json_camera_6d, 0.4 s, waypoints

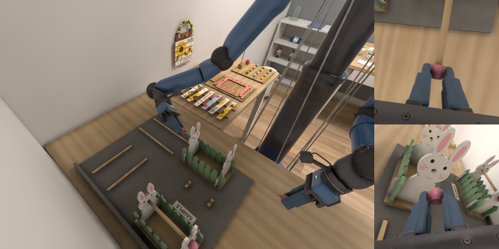R -27 23 709, 52 77 -36, -42 -14 -90, 21. L 300 225 524, -52 62 59, 59 -24 77, 21. Base. Camera 1438, 5 -71 -70
{"right": {"position": [-0.027, 0.023, 0.709], "rotation": [0.741, -0.620, -0.256, -0.423, -0.135, -0.896], "gripper": 0.021}, "left": {"position": [0.300, 0.225, 0.524], "rotation": [-0.621, -0.744, 0.245, 0.590, -0.238, 0.771], "gripper": 0.021}, "base": [0.000, 0.000, 0.000]}

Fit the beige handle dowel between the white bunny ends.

{"right": {"position": [-0.027, 0.023, 0.709], "rotation": [0.741, -0.620, -0.256, -0.423, -0.135, -0.896], "gripper": 0.000}, "left": {"position": [0.295, 0.221, 0.525], "rotation": [-0.618, -0.744, 0.255, 0.599, -0.236, 0.765], "gripper": 0.000}, "base": [0.000, 0.000, 0.000]}
